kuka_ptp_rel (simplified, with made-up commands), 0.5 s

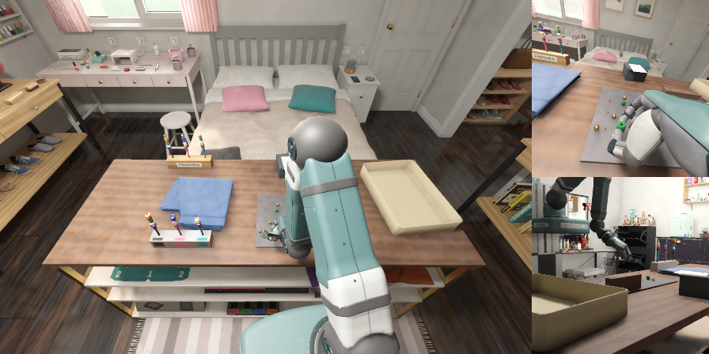R joints -6 45 142 -53 44, 457 78 900, 24 44 -87, 89 -46 0, 3, tips 18 33 106, 19 58 107, 7 45 65. Torso joints 725. Base. Head -8 47. Camera -7 162 1680, 69 -10 -71, -14 -99 0

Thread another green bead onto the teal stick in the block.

PTP_REL {A1 -12.75, A2 -9.93, A3 -4.58, A4 14.69, A5 0.37}
GRIP(0.0)
SET_thumb({thumb_x -0.1, thumb_y 3.8, thumb_z -1.7})
SET_index({index_x 0.3, index_y -4.9, index_z -1.7})
SET_middle({middle_x 0.0, middle_y -0.1, middle_z -1.0})
